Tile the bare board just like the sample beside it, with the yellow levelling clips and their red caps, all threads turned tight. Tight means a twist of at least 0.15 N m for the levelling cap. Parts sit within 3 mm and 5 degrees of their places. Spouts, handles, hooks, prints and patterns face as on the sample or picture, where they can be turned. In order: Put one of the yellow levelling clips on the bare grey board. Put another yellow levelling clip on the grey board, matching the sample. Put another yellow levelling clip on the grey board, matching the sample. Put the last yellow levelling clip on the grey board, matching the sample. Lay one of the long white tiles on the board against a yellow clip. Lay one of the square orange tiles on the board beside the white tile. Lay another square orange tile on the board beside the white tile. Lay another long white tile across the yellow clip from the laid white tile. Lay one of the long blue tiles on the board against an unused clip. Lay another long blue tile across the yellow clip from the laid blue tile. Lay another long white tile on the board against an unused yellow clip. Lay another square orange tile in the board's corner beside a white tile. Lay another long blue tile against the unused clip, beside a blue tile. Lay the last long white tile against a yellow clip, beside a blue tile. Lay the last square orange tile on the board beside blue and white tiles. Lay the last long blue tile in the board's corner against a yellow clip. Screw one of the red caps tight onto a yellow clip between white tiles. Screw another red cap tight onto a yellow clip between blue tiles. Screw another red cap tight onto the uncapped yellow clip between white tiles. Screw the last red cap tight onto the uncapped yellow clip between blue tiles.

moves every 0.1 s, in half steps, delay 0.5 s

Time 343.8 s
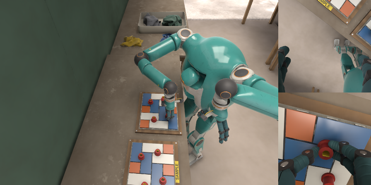C546 R534740422501600499510499401016t500484645i512515646m488519646e494681486 L570682362501600500453500588126t500575645i512426647m488426647e639645344

R500500500500606500500t500514494i500491496m500487495
R500502498500606500500t500512495i500492497m500488496
R500502498500606500500t500511496i500493498m500489497
R500500498500606500500i500494498
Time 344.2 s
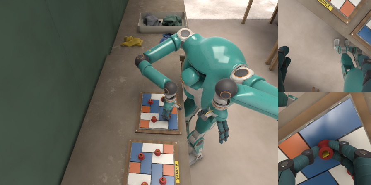C546 R534740422501600499436500423016t500483645i512515646m488518646e494685486 L570682362501600500453500588126t500575645i512426647m488426647e639645344

R500500498502606500500
R500502498502598500500m500489496e506512498
R500502500500562500500
Rt500512495i500492497m500488496
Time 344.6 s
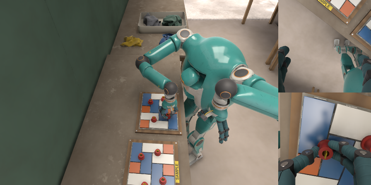C546 R534740421502600499400501491016t500483645i512514646m488518646e495688486 L570682362501600500453500588126t500575645i512426647m488426647e639645344

Rt500511495i500493497m500489496
R500500500500500500500t500513495i500492497m500488496
Rt500511496i500493498m500490497
R500500500500496500500t500504499i500498499m500497499
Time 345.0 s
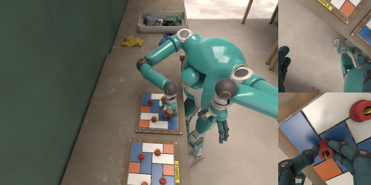C546 R534740421502600499420502560016t500483645i512515646m488519647e497692486 L570682362501600500453500588126t500575645i512426647m488426647e639645344

R500500500500490500500t500499500i500501500m500501500
R500500500500476500500t500498500i500502500m500502500
R502500500500456500500t500497500i500503500m500503500
R502500502500428500500t500497500i500503500
R502500502500406500500
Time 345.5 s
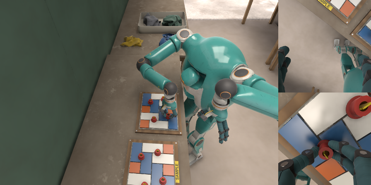C546 R534740421502600499422502563016t500483645i512515646m488519647e497692486 L570682362501600500453500588126t500575645i512426647m488426647e639645344

R500500502498394500500
R500500502498392500500
R498500502500392500500i500501500m500499500
R498500502500392500500t500499500i500502500e494478500
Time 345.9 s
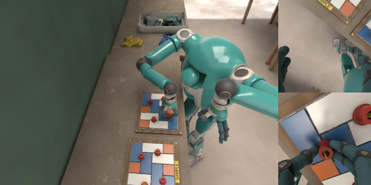C546 R534740421502600499409502541022t500480645i512518646m488521647e496691486 L570682362501600500453500588126t500575645i512426647m488426647e639645344

R498500502500392500500
R500500502500392500500i500502501
R500500502500390498500
R498500500500390498500t500499500
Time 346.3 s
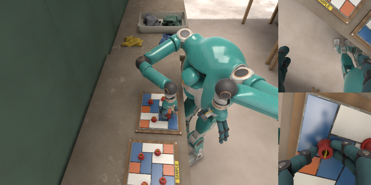C546 R535740422501600499406501465025t500479645i512519646m488522647e495688486 L570682362501600500453500588126t500575645i512426647m488426647e639645344

R496500500498392500500
R498500500498392500500e496482502
R498500500500392500500
R498500500500392500500
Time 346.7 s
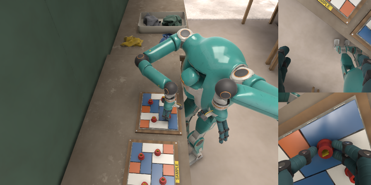C546 R534740422501600499461500408026t500478645i512521646m488522647e494684486 L570682362501600500453500588126t500575645i512426647m488426647e639645344

R498500500500392500500
R498500498498392500500
R498500498498392500500
R498500498500392500500
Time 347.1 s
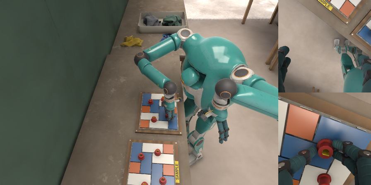C546 R534740422502600499540498408028t500477645i512522647m488522647e494681487 L570682362501600500453500588126t500575645i512426647m488426647e639645344

R498500498500390500500
R500500498500390500500e500484496
R500500498498392500500
R500498498498392500500
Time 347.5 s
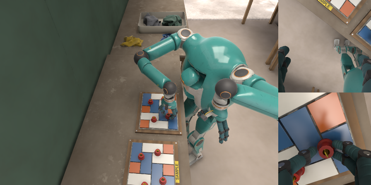C546 R533740422502600499594498465028t500477645i512522647m488522647e493678486 L570682362501600500453500588126t500575645i512426647m488426647e639645344

R502500498500392500500
R502500498500392500500
R502500498500392500500
R502500498498398500500
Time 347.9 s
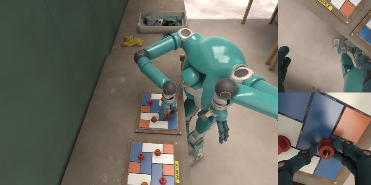C546 R533740421502600499589499545028t500477645i512522647m488522647e493676486 L570682362501600500453500588126t500575645i512426647m488426647e639645344

R502500500498436500500
hold
R498500500500496500500
hold
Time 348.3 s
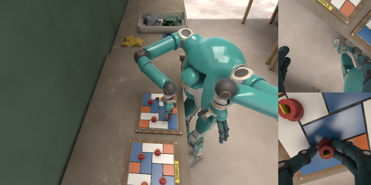C546 R534740421502600499530500595028t500477645i512522647m488522647e494674485 L570682362501600500453500588126t500575645i512426647m488426647e639645344

R500500500
R500500500500502500500t500503501i500495500m500495500
R500500500500504500500t500504501i500494500e500492498
R500500500500508500500t500505500i500494500m500494500
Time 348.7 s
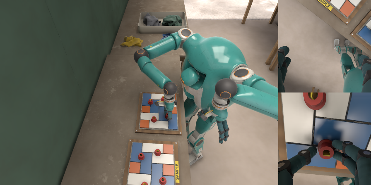C546 R534740421502600499492501600028t500477645i512522647m488522647e494674485 L570682362501600500453500588126t500575645i512426647m488426647e639645344

R500500500500510500500t500506500i500494500m500500499
R500500498500510500500t500502499i500498499m500498499
R500500498500510500500t500508497i500493497m500492497
R500500500500512500500t500515494i500487495m500486496
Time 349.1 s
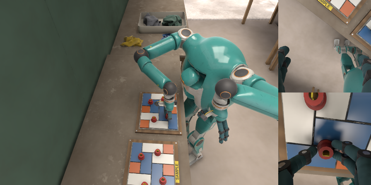C546 R534740421502600499492501600024t500478646i512520647m488520647e494674485 L570682362501600500453500588126t500575645i512426647m488426647e639645344

R500500500500528500500t500519491i500483493m500483494
R500500500500550500500t500516493i500484494m500487496
R498500500500576500500t500512495i500487495m500490497
R498500500500598500500t500513495i500486494m500489496
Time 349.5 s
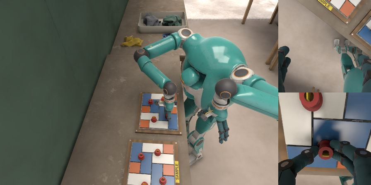C546 R534740421502600499499501600020t500482646i512518648m488519647e494673485 L570682362501600500453500588126t500575645i512426647m488426647e639645344

R498500500500608500500t500514494i500484494m500487495
R498500500500610500500t500516493i500483493m500485495
R498500500500610500500t500517492i500482492m500485494e500502502
R500500500500610500500
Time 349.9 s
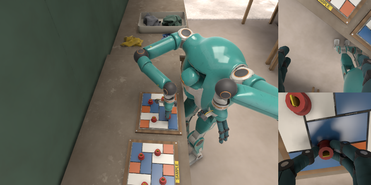C546 R534741421502600499527500596017t500483645i512518647m488517647e494674485 L570682362501600500453500588126t500575645i512426647m488426647e639645344

R500500500502610502500
R500500500502610500500
R500500500500610500500
R500500502500610502500
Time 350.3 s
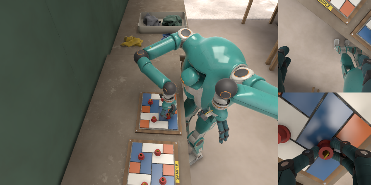C546 R533741422502600499588499548017t500484645i512518647m488517647e493676486 L570682362501600500453500588126t500575645i512426647m488426647e639645344

R500500502500610502500
R500500500500610500500
R500500500500610500500e500508500
R500500500502610500500
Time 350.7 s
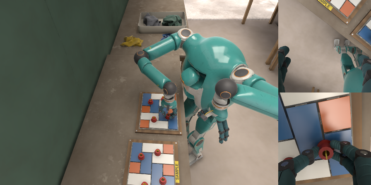C546 R534741422502600500595498469017t500484645i512518647m488517646e494677486 L570682362501600500453500588126t500575645i512426647m488426647e639645344

R502500500502610500500
R502500500502610500500
R502502500502610500500t500514494i500484493m500487495
R500502500502610500500t500511496i500486495m500490497
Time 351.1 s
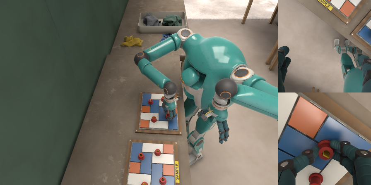C546 R534741422502600499542498409017t500484645i512518647m488517646e494681487 L570682361501600500453500588126t500575645i512426647m488426647e639645344

R500500500500610500500e504510500
R500500500500606500500i500487495
R500500500502582500500
R502502500502556500500
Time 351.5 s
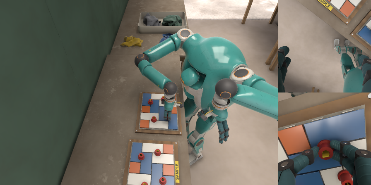C546 R534741422502600499462500407017t500483645i512518647m488517646e494683486 L570682361501600500453500588126t500575645i512426647m488426647e639645344

R502502500500544500500t500514494i500486494m500489496
R502502500500542500500t500516493i500484494m500487495
R500502500502542500500t500518492i500483493m500486495
R500502500502542498500
